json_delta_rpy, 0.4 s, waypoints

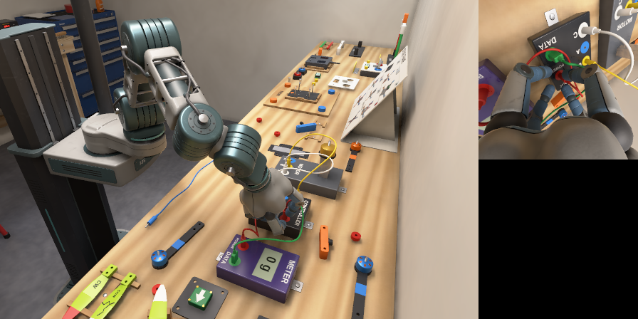R 628 -174 66, 27 42 -86, 91 18 37, 32, tips 0 -29 160, 23 0 157, 0 22 158, -23 0 158. Base. Camera 677 -719 570, -22 81 -55, 96 26 1

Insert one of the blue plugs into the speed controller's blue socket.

{"arm": {"position": {"x": -17.1, "y": -24.0, "z": 42.6}, "rotation": {"roll": -1.6, "pitch": 0.0, "yaw": 0.5}, "grip": 0.19, "thumb": {"thumb_x": 0.0, "thumb_y": 2.8, "thumb_z": -1.7}, "index": {"index_x": 3.5, "index_y": 0.0, "index_z": 0.4}, "middle": {"middle_x": 0.0, "middle_y": 4.0, "middle_z": 0.0}, "ring": {"ring_x": -2.6, "ring_y": 0.0, "ring_z": -0.3}}}
